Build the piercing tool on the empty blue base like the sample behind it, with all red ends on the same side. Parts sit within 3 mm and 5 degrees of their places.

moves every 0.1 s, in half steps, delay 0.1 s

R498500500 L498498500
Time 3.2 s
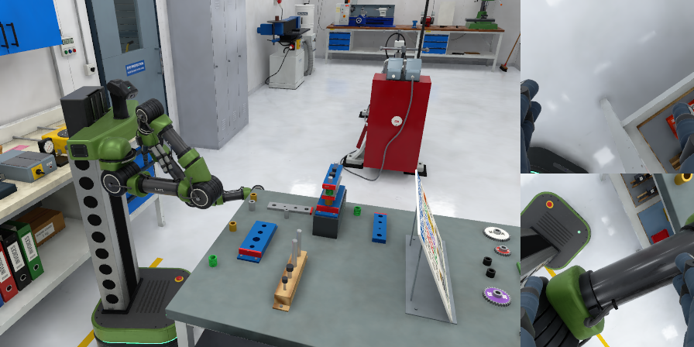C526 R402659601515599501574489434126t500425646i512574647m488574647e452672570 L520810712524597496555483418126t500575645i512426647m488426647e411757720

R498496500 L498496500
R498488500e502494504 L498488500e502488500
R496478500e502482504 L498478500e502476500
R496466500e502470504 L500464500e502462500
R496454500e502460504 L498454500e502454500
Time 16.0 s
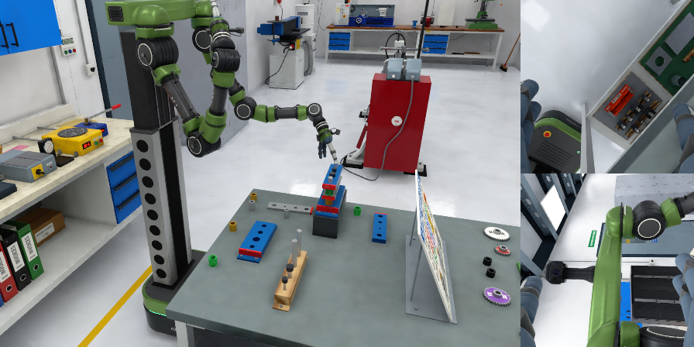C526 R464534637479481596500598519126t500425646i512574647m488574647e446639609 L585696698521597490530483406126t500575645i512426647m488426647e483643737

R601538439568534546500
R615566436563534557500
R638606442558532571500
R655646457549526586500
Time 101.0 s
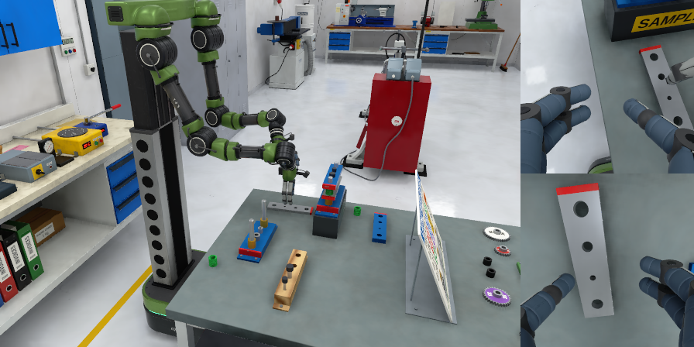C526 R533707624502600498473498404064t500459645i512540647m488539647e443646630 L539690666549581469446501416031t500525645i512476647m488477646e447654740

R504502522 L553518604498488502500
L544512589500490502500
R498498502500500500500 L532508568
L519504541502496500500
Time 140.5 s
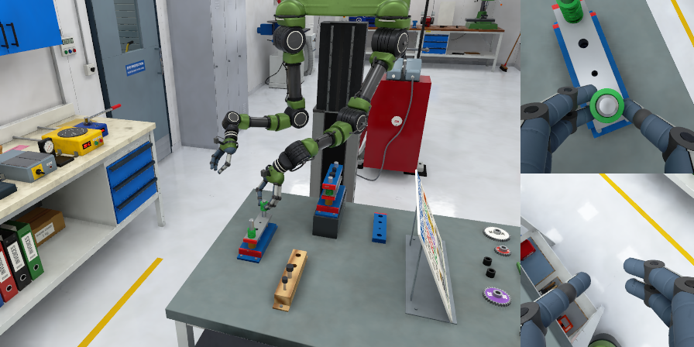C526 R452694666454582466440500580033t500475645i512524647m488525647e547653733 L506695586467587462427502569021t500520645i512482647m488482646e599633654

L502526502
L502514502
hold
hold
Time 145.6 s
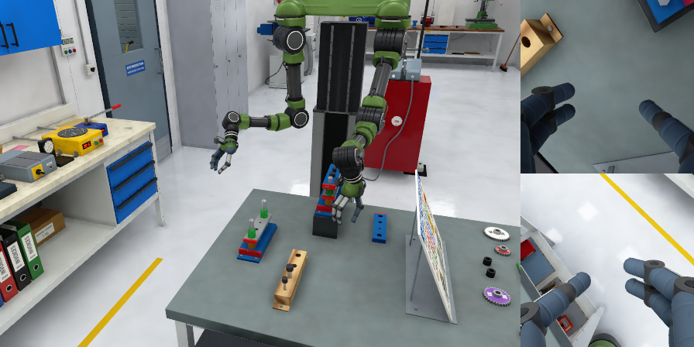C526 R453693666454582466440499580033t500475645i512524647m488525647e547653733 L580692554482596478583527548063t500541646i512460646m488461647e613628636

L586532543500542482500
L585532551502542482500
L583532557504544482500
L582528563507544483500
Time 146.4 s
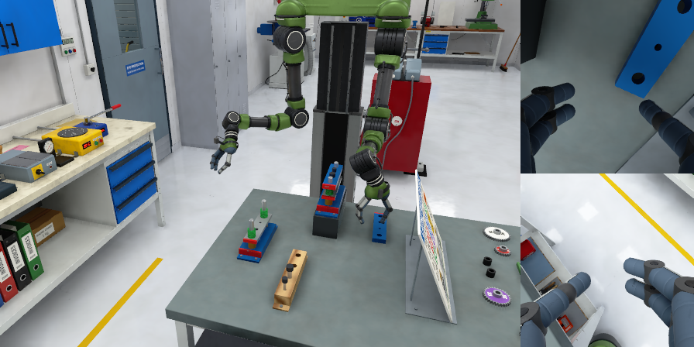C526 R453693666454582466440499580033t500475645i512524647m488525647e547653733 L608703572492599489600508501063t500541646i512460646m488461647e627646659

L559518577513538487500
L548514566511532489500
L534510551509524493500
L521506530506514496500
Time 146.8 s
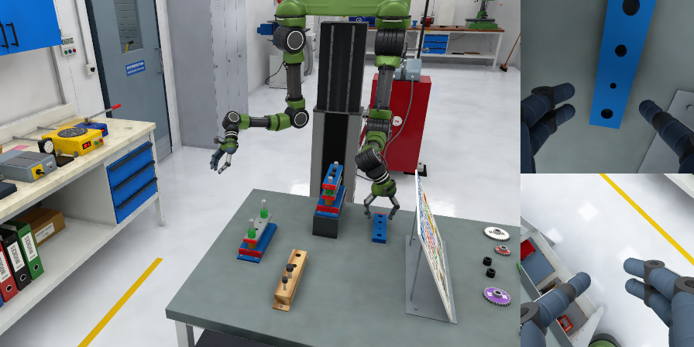C526 R453693666454582466440499580033t500475645i512524647m488525647e547653733 L619707585498600498598501478063t500541646i512460646m488461647e633651671

L509502515
hold
hold
hold
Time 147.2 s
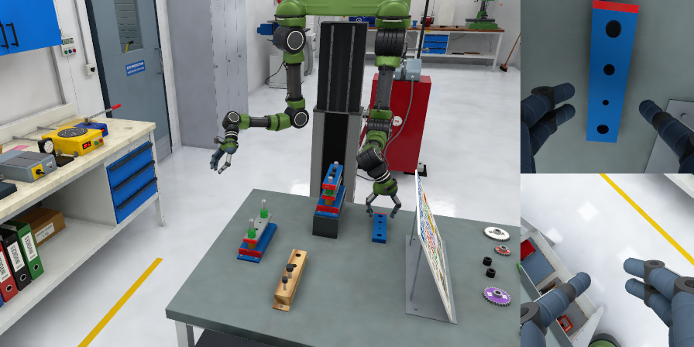C526 R453693666454582466440499580033t500475645i512524647m488525647e547653733 L621707589500600500596500472063t500541646i512460646m488461647e634652675

hold
L500500502
hold
L500500502
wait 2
L500516502
L500536502500502502500t500496500i500504500m500503500
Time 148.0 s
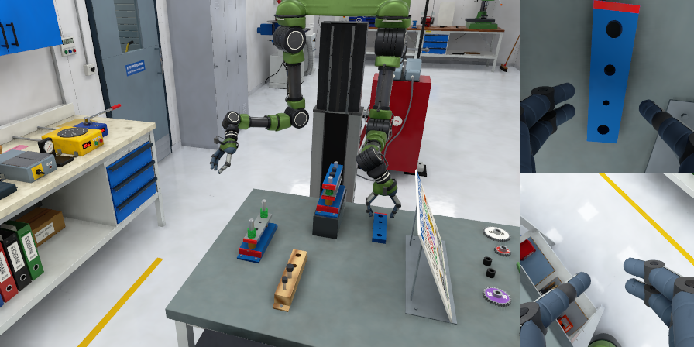C526 R453693666454582466440499580033t500475645i512524647m488525647e547653733 L621707589500600500596500472063t500541646i512460646m488461647e634652675

L502556500i500503500
L502564500t500497500i500503500m500503500
L502558500498500500500t500495500i500504500m500504500
L500546502t500499500i500501500m500501500
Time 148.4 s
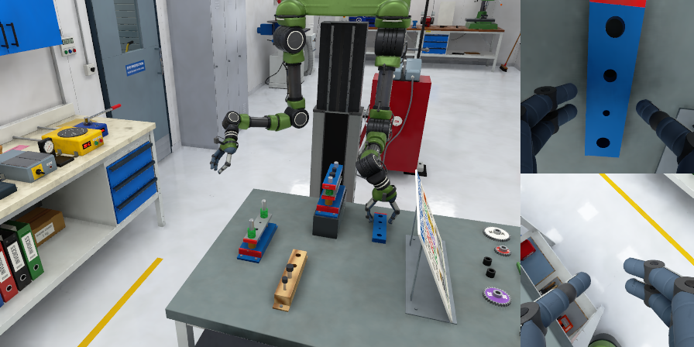C526 R453693666454582466440499580033t500475645i512524647m488525647e547653733 L621715589500600501596501471058t500538646i512463647m488463647e634651674

L500528502
hold
Lt500501500
hold
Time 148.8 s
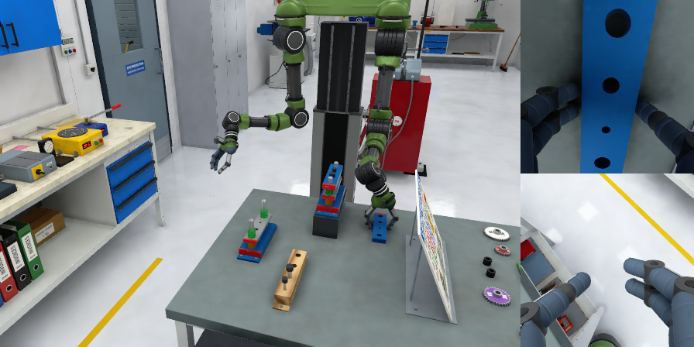C526 R453693666454582466440499580033t500475645i512524647m488525647e547653733 L621722589500600500596500471055t500536646i512464647m488464647e634651674

hold
Lt500495500i500505500m500505500
hold
Lt500495500i500505500m500505500
Lt500500499i500505500m500505500
Lt500501500i500505500m500505500
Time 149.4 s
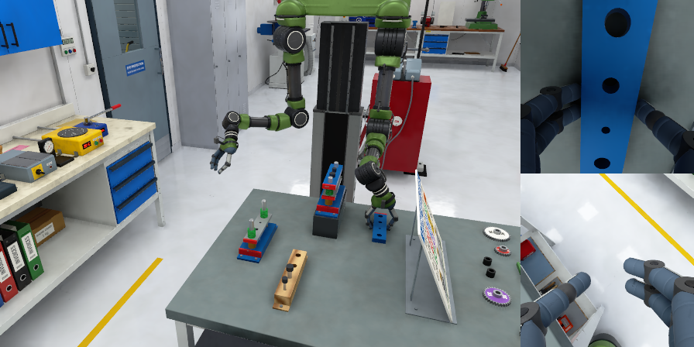C526 R453693666454582466440499580033t500475645i512524647m488525647e547653733 L621722589500600500596500471048t500533646i512468647m488468647e634651674

Lt500490498i500506499m500507499
Lt500471490i500520494m500520494
Lt500456478i500532487m500532487
Lt500453474i500536485m500537484
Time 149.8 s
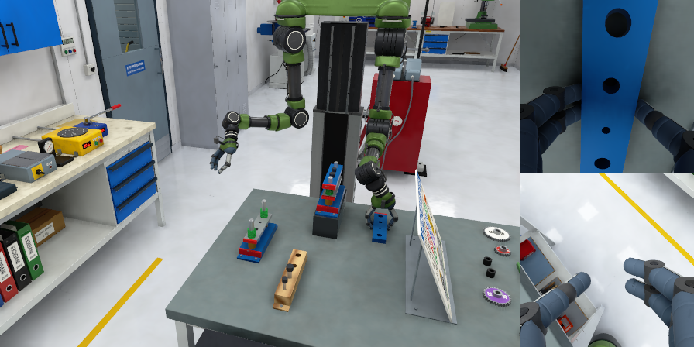C526 R453693666454582466440499580033t500475645i512524647m488525647e547653733 L621722589500600500596500471044t500532645i512471646m488471647e634651674

Li500537485
Lm500538484
Lt500455476
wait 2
L500472502
L496448498
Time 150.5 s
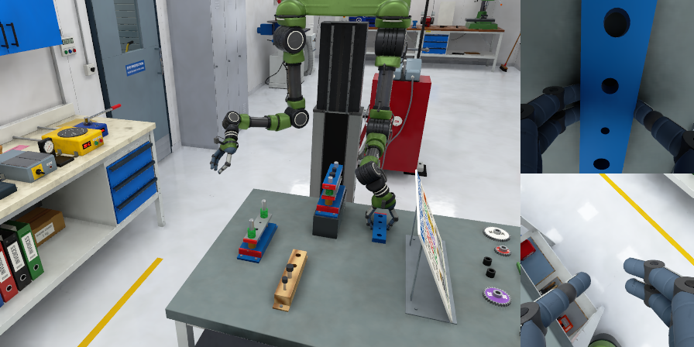C526 R453693666454582466440499580033t500475645i512524647m488525647e547653733 L621722589499600500596501471043t500530644i512471646m488471646e634651674

L480422478496502504500
L462412457493502511500
L445402438489502515500
L432404427487502517500
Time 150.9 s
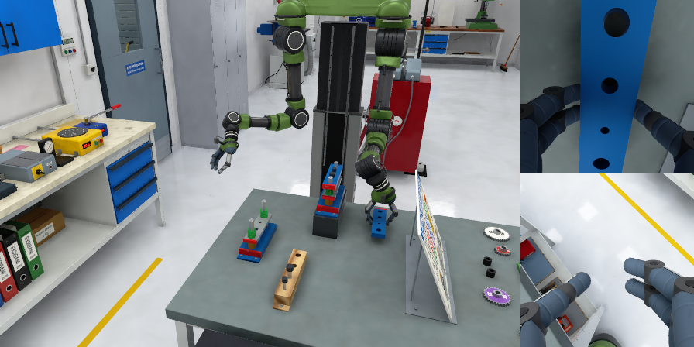C526 R453693666454582466440499580033t500475645i512524647m488525647e547653733 L618713586497600499596503471043t500530644i512470646m488470646e633651673

L423410420487502517500
L417418421487502517500
L413424423485502517500
L409428425485500515500
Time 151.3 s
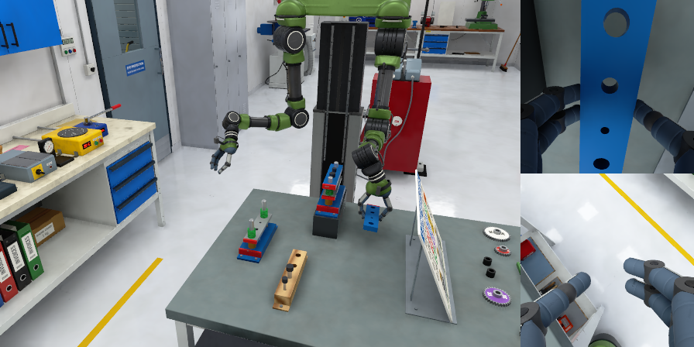C526 R453693666454582466440499580033t500475645i512524647m488525647e547653733 L605699572487599492595510469043t500530644i512470646m488470646e628647662

L406430430483500513500
L400432436483500513500
L393436445483498511500
L384440456483498507500
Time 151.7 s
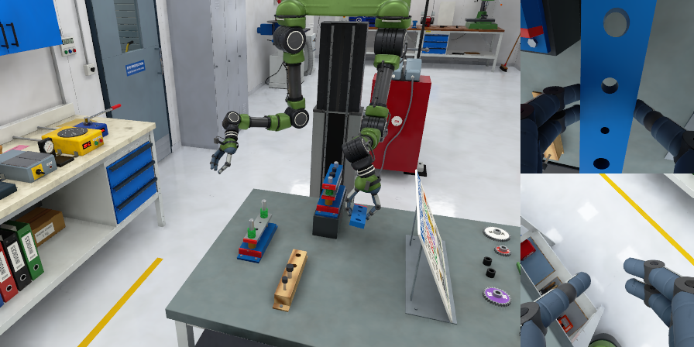C526 R453693666454582466440499580033t500475645i512524647m488525647e547653733 L589689559479596483594515468043t500530644i512470646m488470646e621641652

L377446474484496505500
L373454493486496501500
L373464517490496501500
L373470539492498499500
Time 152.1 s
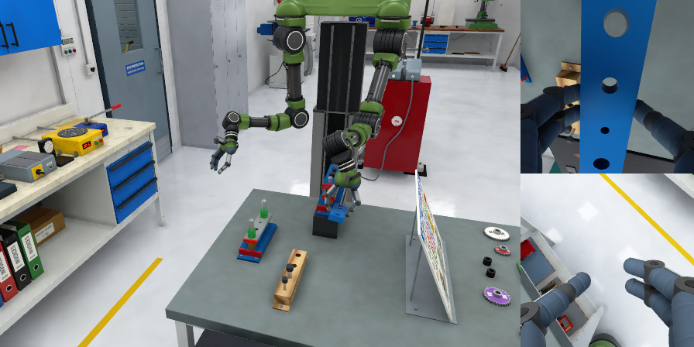C526 R453694666454582466440499580033t500475645i512524647m488525647e547653733 L568681552476594474594515468043t500530644i512470646m488470646e611634646

L379478560
L386482574498498500500
L394484581
L405486584504500502500i500538484
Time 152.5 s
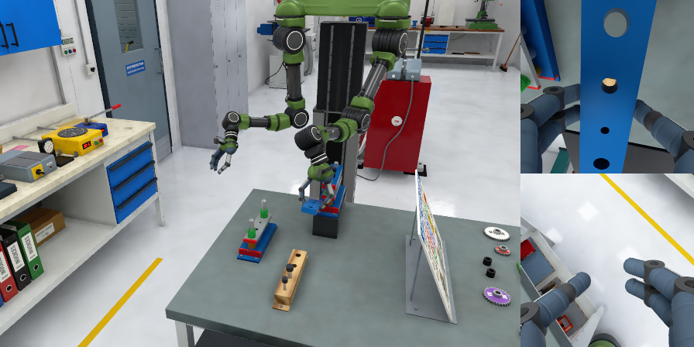C526 R452694666454582466440499580033t500475645i512524647m488525647e547653733 L546679560478593471594513469043t500530644i512470646m488470646e600630647

L424486573504502504500
L445488557504502506500
L471490535
L490490519
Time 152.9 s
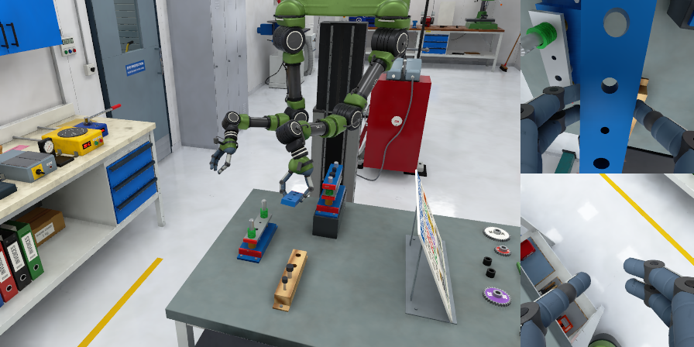C526 R452694666454582466440500580033t500475645i512524647m488525647e547653733 L531678572476593473594515469043t500530644i512470646m488470646e593628651

hold
hold
hold
hold
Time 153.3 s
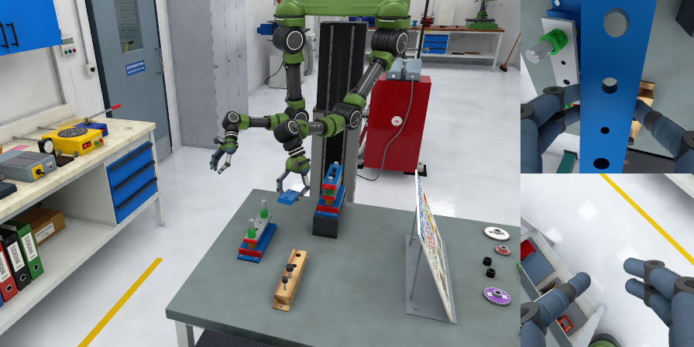C526 R452694666454582466440499580033t500475645i512524647m488525647e547653733 L530678574475593473594516469043t500530644i512470646m488470646e592628652

hold
hold
L506488503
hold
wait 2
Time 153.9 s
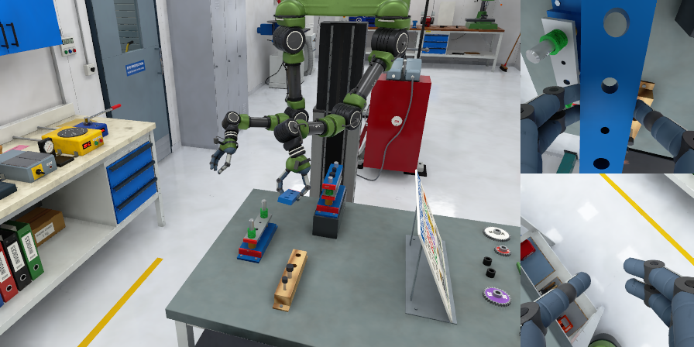C526 R452694666454582466440499580033t500475645i512524647m488525647e547653733 L530678574475593474594516469043t500530644i512470646m488470646e592628652

hold
B502501500
B508504500
B516508500
L504492496t500456477i500538483m500538483 B525512500
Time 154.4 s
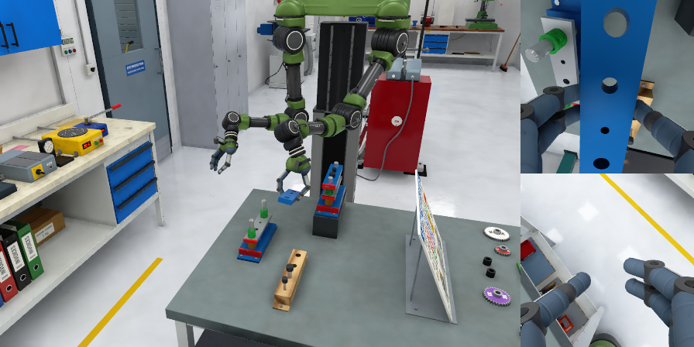C526 R452694665454582466440500580033t500475645i512524647m488525647e547653732 L530678574475593473594516469043t500530644i512470646m488470646e593628650

B533515500
B539519500
B545522500
B549523500
